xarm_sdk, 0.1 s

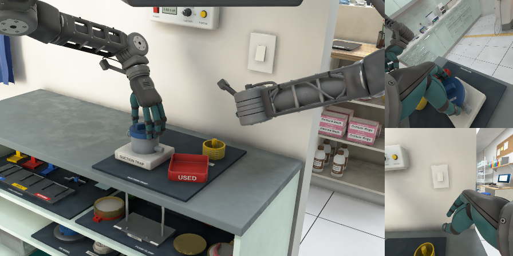R 217 -221 1034, 74 0 -67, 34 -86 37, 10, tips 15 29 125, 15 65 126, 6 43 74, -10 40 66. L 335 21 960, 1 2 -100, 97 24 1, 77, tips 15 -3 125, 22 -94 127, 4 -95 125, -13 -91 122. Base. Camera -750 298 1422, 86 -33 -38, -34 -94 4
right.set_servo_cartesian([217.3, -221.1, 1034.4, 150.9, -40.0, 41.1])
right.set_gripper_position(91)
right.move_thumb(15.1, 28.6, 124.6)
right.move_index(15.2, 64.5, 125.5)
right.move_middle(6.0, 43.3, 74.4)
right.move_ring(-10.2, 39.9, 66.4)
left.set_servo_cartesian([335.4, 21.0, 959.7, 179.5, -0.8, 103.7])
left.set_gripper_position(680)
left.move_thumb(15.2, -2.6, 125.0)
left.move_index(21.6, -93.8, 126.5)
left.move_middle(3.8, -95.2, 125.3)
left.move_ring(-12.6, -91.3, 121.8)
base.move(0.0, 0.0, 0.0)

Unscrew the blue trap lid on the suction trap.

right.set_servo_cartesian([216.5, -221.1, 1034.2, 150.9, -40.0, 41.1])
right.set_gripper_position(92)
right.move_thumb(15.3, 28.7, 124.6)
right.move_index(15.0, 64.7, 125.6)
right.move_middle(5.7, 43.3, 74.2)
right.move_ring(-10.2, 39.9, 66.5)
left.set_servo_cartesian([329.1, 20.2, 958.7, 179.8, -0.5, 132.7])
left.set_gripper_position(550)
left.move_thumb(18.2, -49.7, 116.6)
left.move_index(20.3, -69.3, 127.0)
left.move_middle(4.2, -79.1, 123.7)
left.move_ring(-12.5, -87.7, 121.8)
base.move(-0.1, -0.1, 0.0)
